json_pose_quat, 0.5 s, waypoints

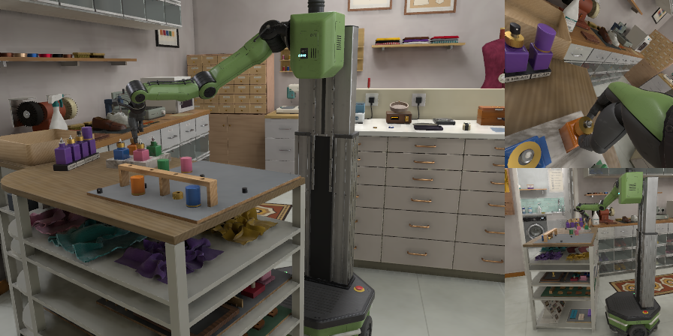R 415 -633 972, 0 0 -100, -69 -72 -1, 17, tips 15 25 124, 15 68 126, 6 45 70, -10 42 61. Base. Camera 1714 593 1260, -86 -46 -24, -47 89 -2
{"arm": {"position": [0.415, -0.633, 0.972], "rotation": [0.003, -0.928, 0.372, -0.001], "gripper": 0.017, "thumb": [0.015, 0.025, 0.124], "index": [0.015, 0.068, 0.126], "middle": [0.006, 0.045, 0.070], "ring": [-0.010, 0.042, 0.061]}, "base": [0.000, 0.000, 0.000]}

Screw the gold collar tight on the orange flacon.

{"arm": {"position": [0.415, -0.634, 0.972], "rotation": [0.002, -0.928, 0.373, 0.000], "gripper": 0.006, "thumb": [-0.003, 0.033, 0.124], "index": [0.032, 0.061, 0.125], "ring": [-0.010, 0.042, 0.060]}}
